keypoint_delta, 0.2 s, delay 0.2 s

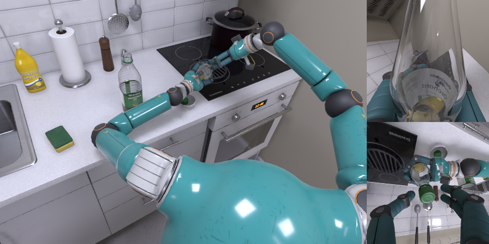R 161 497 816, -58 70 41, -57 1 -82, 51, tips 0 -34 145, 12 33 147, -12 33 147. L 156 598 910, 64 -9 76, 68 52 -51, 0, tips 0 7 141, 12 -10 142, -12 -8 141. Camera 736, 5 72 69, 100 -7 0

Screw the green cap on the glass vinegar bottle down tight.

R480491498496489506578553507t500500500i500500500m500500500 L500498500500502499500502499t500479488i500507498m500509497
